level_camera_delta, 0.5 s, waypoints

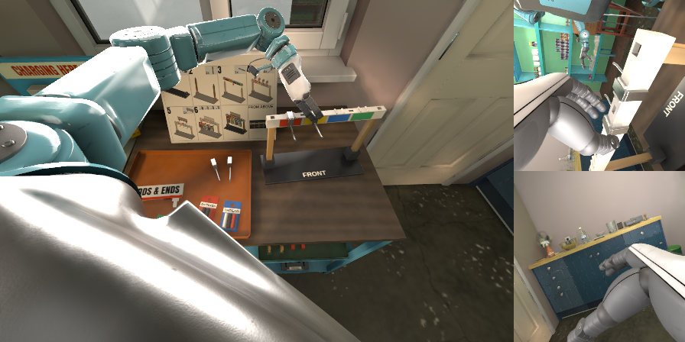R 500 502 -233, 45 34 83, 89 -25 -38, 96, tips 15 -12 123, 21 106 124, 4 106 125. L 151 359 451, 63 78 5, -16 6 99, 41, tips 15 -19 125, 21 -74 126, 4 -75 125. Base. Head 38 55. Camera 603, 0 82 57, 100 0 0

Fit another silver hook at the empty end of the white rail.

R500499500 L494488518467472498501t500500500i500501500m500500500 B500500500 E499500
